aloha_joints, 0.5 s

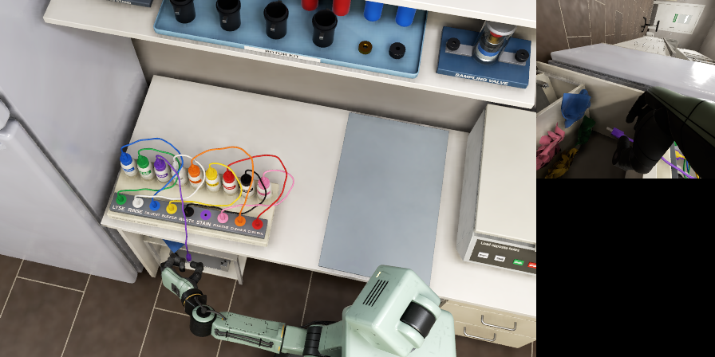R joints -81 10 83 -60 -55 -5, 360 531 674, 88 -15 -46, 16 99 -3, 17, tips 22 31 128, 23 82 130, 8 52 90, -13 49 80. Torso joints 499. Base. Camera -177 210 2530, 41 4 -91, 6 -100 -2
[-1.418, 0.169, 1.455, -1.045, -0.965, -0.084, 0.15, 0.022, 0.031, 0.128, 0.023, 0.082, 0.130, 0.008, 0.052, 0.090, -0.013, 0.049, 0.080, 0.499, 0.000, 0.000, 0.000]

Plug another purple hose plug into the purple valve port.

[-1.365, 0.168, 1.426, -1.042, -0.905, -0.086, 0.15, 0.022, 0.030, 0.128, 0.023, 0.082, 0.130, 0.008, 0.053, 0.090, -0.014, 0.049, 0.080, 0.499, 0.000, 0.000, 0.000]
